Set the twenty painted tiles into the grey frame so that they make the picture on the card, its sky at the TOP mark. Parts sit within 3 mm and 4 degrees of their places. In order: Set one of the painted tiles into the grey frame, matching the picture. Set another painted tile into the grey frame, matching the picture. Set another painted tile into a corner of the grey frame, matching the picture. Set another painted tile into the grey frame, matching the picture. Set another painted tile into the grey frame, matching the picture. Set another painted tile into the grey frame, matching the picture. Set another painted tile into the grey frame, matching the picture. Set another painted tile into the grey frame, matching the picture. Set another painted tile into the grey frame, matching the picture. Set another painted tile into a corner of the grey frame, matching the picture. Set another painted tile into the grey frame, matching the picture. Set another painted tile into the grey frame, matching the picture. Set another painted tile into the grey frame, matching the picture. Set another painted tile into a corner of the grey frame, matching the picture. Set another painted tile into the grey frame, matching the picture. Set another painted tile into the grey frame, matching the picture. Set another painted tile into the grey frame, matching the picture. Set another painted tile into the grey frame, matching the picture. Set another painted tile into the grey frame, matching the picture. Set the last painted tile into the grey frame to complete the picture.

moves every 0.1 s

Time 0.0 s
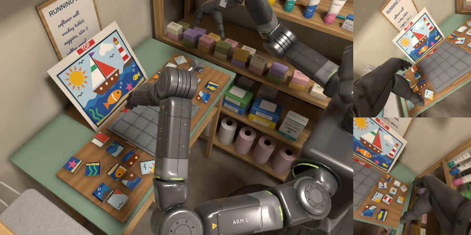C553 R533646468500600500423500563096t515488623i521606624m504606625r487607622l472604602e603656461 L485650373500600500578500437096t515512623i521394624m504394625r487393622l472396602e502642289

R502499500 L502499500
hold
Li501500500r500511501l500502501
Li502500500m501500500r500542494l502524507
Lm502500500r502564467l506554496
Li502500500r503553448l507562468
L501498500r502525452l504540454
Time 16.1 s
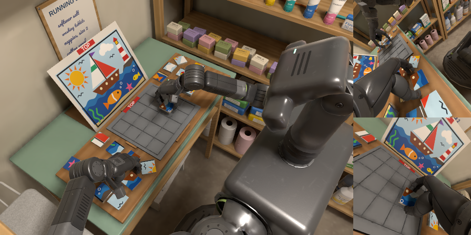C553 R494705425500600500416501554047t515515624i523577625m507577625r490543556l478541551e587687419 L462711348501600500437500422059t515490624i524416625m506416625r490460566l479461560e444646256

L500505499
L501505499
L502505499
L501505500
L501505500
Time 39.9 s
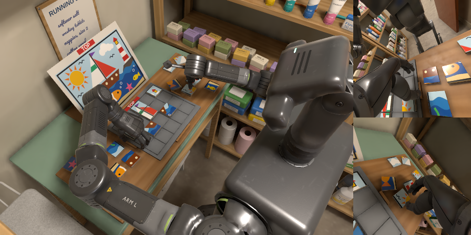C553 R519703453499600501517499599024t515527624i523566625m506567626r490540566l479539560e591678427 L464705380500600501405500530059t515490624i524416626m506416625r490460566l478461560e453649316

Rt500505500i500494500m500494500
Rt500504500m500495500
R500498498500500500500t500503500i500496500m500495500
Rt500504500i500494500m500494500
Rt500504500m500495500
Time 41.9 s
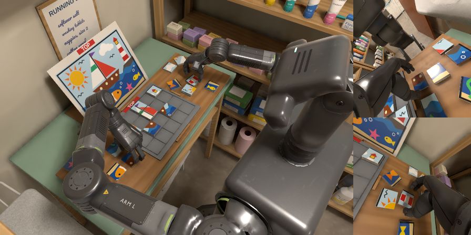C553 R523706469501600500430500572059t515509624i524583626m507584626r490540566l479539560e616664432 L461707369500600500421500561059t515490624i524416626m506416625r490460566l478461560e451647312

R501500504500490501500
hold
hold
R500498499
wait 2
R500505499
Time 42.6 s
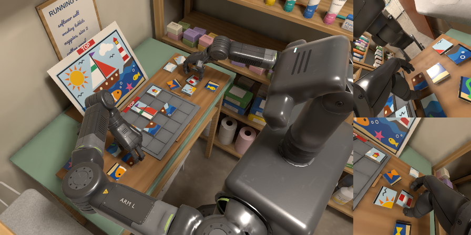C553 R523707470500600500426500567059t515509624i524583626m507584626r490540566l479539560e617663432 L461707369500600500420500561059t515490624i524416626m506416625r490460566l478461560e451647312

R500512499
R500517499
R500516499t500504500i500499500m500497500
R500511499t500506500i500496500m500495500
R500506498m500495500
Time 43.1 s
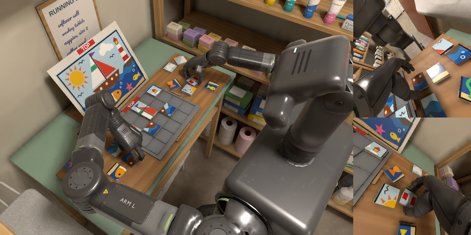C553 R523714470500600500426500567055t515512624i524582626m507581626r490540566l479539560e617665431 L461707369500600500420500561059t515490624i524416626m506416625r490460566l478461560e451647312

Rt500505500i500496500m500494500
Rt500499500i500494500m500494500
Rm500499500
R500498499t500501500i500498499m500498499
R501492499t500507499i499499499m500498499r500500499l500500499
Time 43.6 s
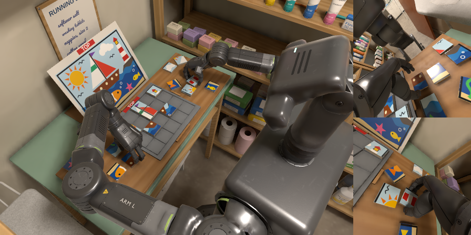C553 R523714470500600500426500567050t515512625i524577626m507577626r490540566l479539560e617666431 L461707369500600500420500561059t515490624i524416626m506416625r490460566l478461560e451647312

R500485498t500513499i499498499m500496499r500500497l501500497e501492504
R497480496501504500500t501514499i499495500m500495499
R492479492500510500500m500494499r500500497
R482481485500522500500i500493499m500493498r500500497l501500497
R473483478500533500500
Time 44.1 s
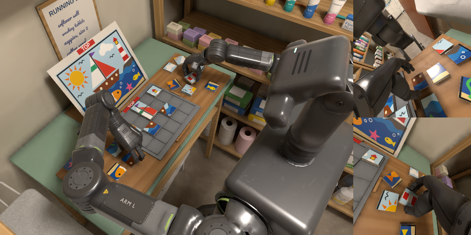C553 R520707467500600500436500577047t515515625i524578626m507577626r491540562l479539557e613665432 L461707369500600500420500561059t515490624i524416626m506416625r490460566l478461560e451647312

R466488472500542500500t500512498r500500497
R463491470500546500500r500500497l500500498
R461495468500548499500
R463498469501546499500
R470500474501536499500i499495500m499494499r499501498l500501498e435503482
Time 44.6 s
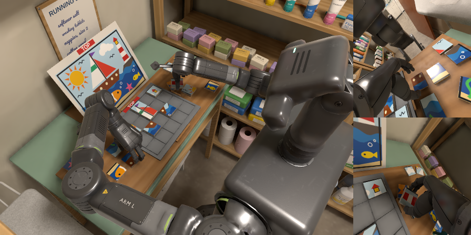C553 R502703454499600499505501600047t515514624i524577625m507577625r491540559l479539553e578677426 L461707369500600500420500561059t515490624i524416626m506416625r490460566l478461560e451647312

R479500481501525499500e461477504
R487500488500518499500e477459519
R491501491500517500500e480456520
R490501491499516500500t501512499r500502499l500501499e478463511
R488501489499516500500e475469504
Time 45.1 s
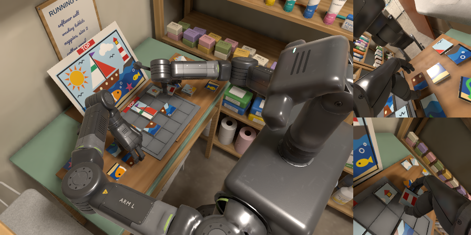C553 R495705447500600500539500592047t515515624i524577626m506577625r490541557l479540552e563663430 L461707369500600500420500561059t515490624i524416626m506416625r490460566l478461560e451647312

R487500488500516500500e473473499
R490500491500513500500e479481497
R495499495500507500500e487488498
Re495494500
hold
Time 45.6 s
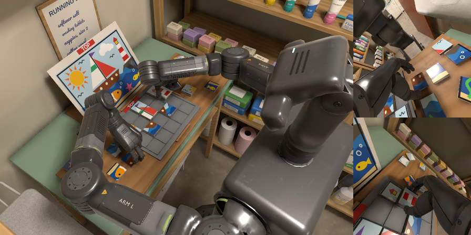C553 R490705444500600500554500584047t515515624i524577626m506577625r490542556l478541551e555654430 L461707368500600500420500561059t515490624i524416626m506416625r490460566l478461560e451647312

hold
R501499499500500500500 L501499499
hold
R500501499 L501501499
R500507499e499497500 L501507499
R501512499e498497500 L501513499
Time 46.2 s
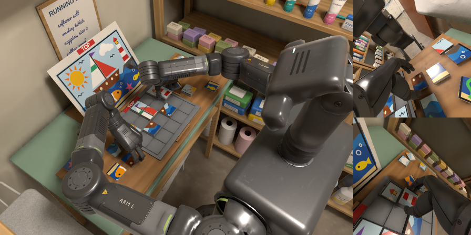C553 R490706444500600500554500584047t515515624i524577626m506577625r490542556l478541551e555654430 L461707368500600500420500561059t515490624i524416626m506416625r490460566l478461560e451647312

R501513499e500498500 L500517499
R501510499t500508499i500496499m500496499r500501500e499504498 L500515499t500496500i500503500m500504500
R500506499t500502500i500499500m500499500r500501500e499503498 L501510499t500495500i500504500m500505500
R501503499t500499500i500501500m500501500r500499500 L501505499t500495500i500505500
Rt500499500i500502500m500502500r500499500 Lt500496500i500505500m500505500
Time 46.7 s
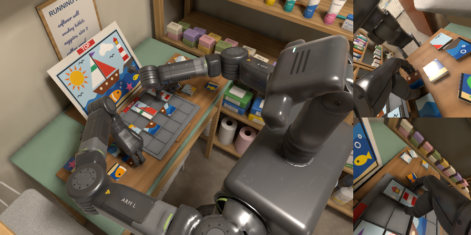C553 R490711444500600500554500584049t515514624i524578626m506578626r490543556l478541551e554654430 L461714368500600500420500561052t515487624i524419626m506420625r490460566l478461560e452650313

R501498499t500498500i500502500m500502500 Lt500496500i500505500m500505500
R500491499t500498500i500503500m500503500 Lt500499500i500501500m500500501
R500486499500499500500t500495500i500506500m500505500r500499502l500499501e500489504 L500497499t500495500i500502500m500501500r500500499l500500499
R501486500500496500500t500497500i500505500r500497503l500498505e502486506 L500491499t501490499i499504499m500503499r500500497l501500497
R502490502500490500500i500503500r500499506l500499504e509485509 L501485499500499500500t501488498i499505499m500505498
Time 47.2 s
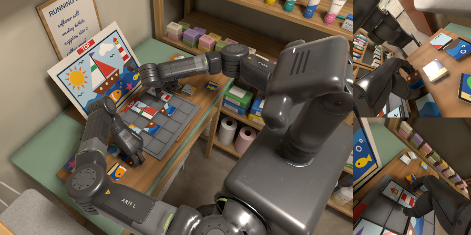C553 R490709444500600500553500584058t515510625i524583626m506582626r490541557l478540551e555651431 L461714368500600500420500561049t515486624i524422626m506421626r490460566l478461559e452650313

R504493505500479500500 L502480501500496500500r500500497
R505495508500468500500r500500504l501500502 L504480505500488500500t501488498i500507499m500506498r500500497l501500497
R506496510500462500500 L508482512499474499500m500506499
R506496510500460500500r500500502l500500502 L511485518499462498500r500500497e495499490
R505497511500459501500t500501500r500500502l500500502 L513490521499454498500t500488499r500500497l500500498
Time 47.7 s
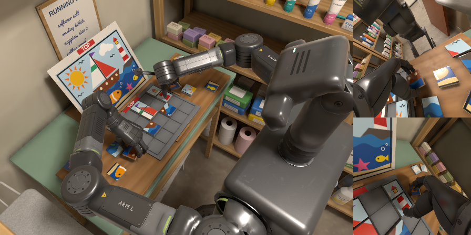C553 R492706448501600500511500599060t515509625i524585626m506584626r490540563l479539556e568646438 L463706372501600500409501540048t515484624i524422625m506422625r490460561l479461555e450648310

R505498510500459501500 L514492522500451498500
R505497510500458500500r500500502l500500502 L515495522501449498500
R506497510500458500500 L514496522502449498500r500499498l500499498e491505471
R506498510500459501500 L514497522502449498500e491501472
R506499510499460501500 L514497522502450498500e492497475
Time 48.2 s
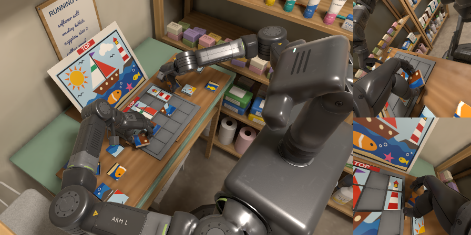C553 R495705454501600501439500579060t515510625i524585626m506584626r490540566l478539559e588642442 L470703384503600501412504452037t515478624i524426625m506426624r491460557l479460552e446650298

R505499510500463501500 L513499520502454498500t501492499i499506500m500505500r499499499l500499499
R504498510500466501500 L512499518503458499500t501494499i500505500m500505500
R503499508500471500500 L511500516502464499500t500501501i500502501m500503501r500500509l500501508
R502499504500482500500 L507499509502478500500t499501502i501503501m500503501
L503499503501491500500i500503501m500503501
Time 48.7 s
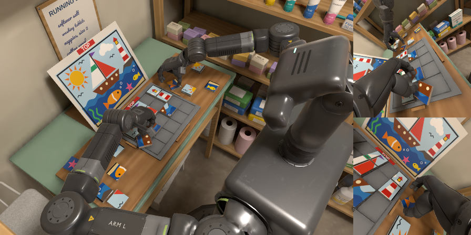C553 R497706458500600500407500538060t515510625i524585626m506584626r490540566l478539559e596640443 L476703393503600506458507409026t515472624i524432625m506431625r490460563l479461557e444647294

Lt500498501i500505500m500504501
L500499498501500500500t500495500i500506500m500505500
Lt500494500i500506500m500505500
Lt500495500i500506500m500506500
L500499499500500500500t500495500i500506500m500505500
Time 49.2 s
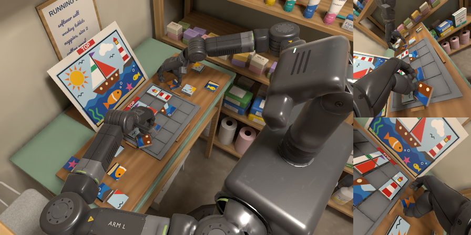C553 R497706458500600500407500537060t515510625i524585626m506584626r490540566l478539559e596640443 L476703393503600507460507409014t515468625i524439626m506438625r491459566l479461560e444647294

Lt500495500i500506500m500506500
Lt500495500i500506500m500506500
Lt500495500i500506500m500506500
L500499498500501500500t500503500i500496500m500497500
L500499497500505500500t500510500i500486501m500490500
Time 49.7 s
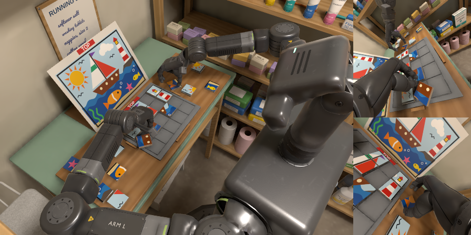C553 R497706458500600500407500537060t515510625i524585626m506584626r490540566l478539559e596640443 L476703393503600507459507409000t515461625i524448626m506446626r491459566l479461560e444647294

L499499495499511501500t500516500i500483500m500484500
L498500490497525502500t500518500i500482500m500482500
L496500486496537503500t500519500i500482499m500482500
L496501484496545503500t500516500i500484499m500485500
L497501484497545504500i500490499
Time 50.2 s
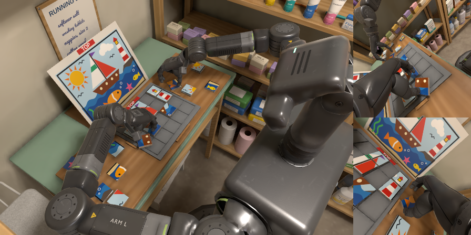C553 R497706458500600500407500537060t515510625i524585626m506584626r490540566l478539559e596640443 L474703389501600502429502429045t515483625i524423626m506423626r491459566l479461560e445649298

L497501486498538504500
L498501490499527503500
L498500494499515502500
Le501496506
hold
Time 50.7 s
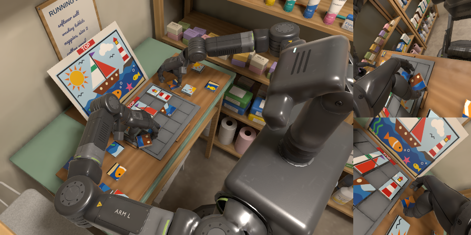C553 R497706458500600500407500537060t515510625i524585626m506584626r490540566l478539559e596640443 L473704385497600499404497471060t515491625i524416625m506416626r491459566l479461560e448649305

L500499498500500500500
hold
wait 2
R500499499500498500500 L501506498501500498500
R501499500500496500500 L500513498501501496500
R501499501500491500500 L500517498501501496500
